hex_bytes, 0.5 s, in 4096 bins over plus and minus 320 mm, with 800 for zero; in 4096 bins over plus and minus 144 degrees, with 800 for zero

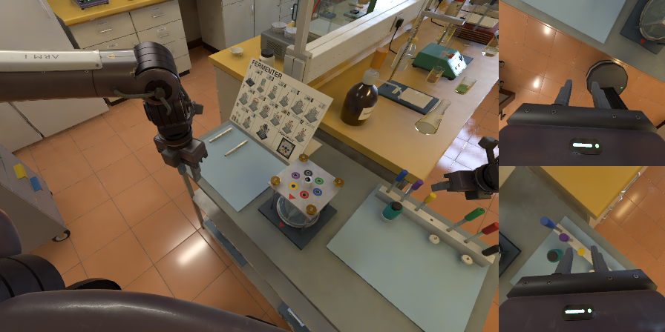R 566 564 373, 1 91 41, 100 0 -1, 34. L -156 478 362, 0 100 0, 88 0 -47, 37. Base. Camera 750, 0 78 63, 100 0 0

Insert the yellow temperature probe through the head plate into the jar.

7F880481F801804800AFC800800800800800800A8C800800800
